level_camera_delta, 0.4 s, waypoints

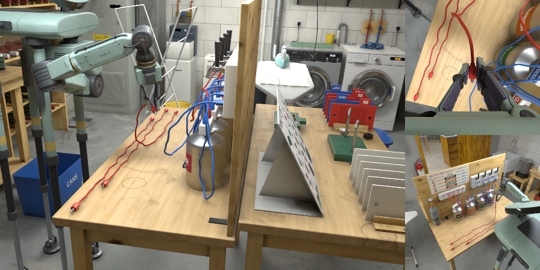R -165 409 1343, 10 98 19, 94 -15 30, 15. Base. Camera 1458, 1 36 93, 100 -3 0

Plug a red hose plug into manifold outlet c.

R569427632522469481485 B500500500
